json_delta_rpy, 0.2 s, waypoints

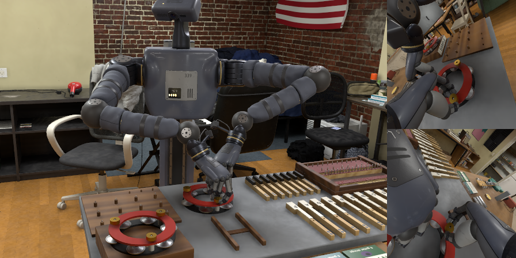R 532 94 47, 0 1 -100, 60 80 1, 17, tips 15 31 124, 24 62 125, 6 63 125, -10 43 56, -22 42 51. L 414 119 48, 0 0 -100, -76 66 0, 17, tips 15 -30 124, 23 -63 125, 6 -62 126, -10 -43 56, -22 -41 51. Base. Camera 1655 -98 584, -96 9 -27, 9 100 3

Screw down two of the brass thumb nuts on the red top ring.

{"right": {"position": {"x": 1.0, "y": -0.5, "z": -0.2}, "rotation": {"roll": -0.4, "pitch": 0.2, "yaw": 1.0}, "grip": 0.02, "thumb": {"thumb_x": 1.0, "thumb_y": 6.0, "thumb_z": -2.0}, "index": {"index_x": 0.0, "index_y": -2.0, "index_z": -1.0}, "middle": {"middle_x": 0.0, "middle_y": -3.0, "middle_z": -1.0}, "ring": {"ring_x": -0.4, "ring_y": 0.1, "ring_z": 0.0}, "little": {"little_x": 0.6, "little_y": -0.4, "little_z": 0.3}}, "left": {"position": {"x": -0.3, "y": -0.8, "z": -0.1}, "rotation": {"roll": 0.0, "pitch": 0.0, "yaw": 1.0}, "grip": 0.03, "thumb": {"thumb_x": 0.0, "thumb_y": -4.0, "thumb_z": -1.0}, "index": {"index_x": 0.0, "index_y": 2.0, "index_z": 0.0}, "middle": {"middle_x": 0.0, "middle_y": 2.0, "middle_z": -1.0}, "ring": {"ring_x": -0.5, "ring_y": 0.4, "ring_z": 0.2}, "little": {"little_x": 0.5, "little_y": 0.5, "little_z": 0.3}}}
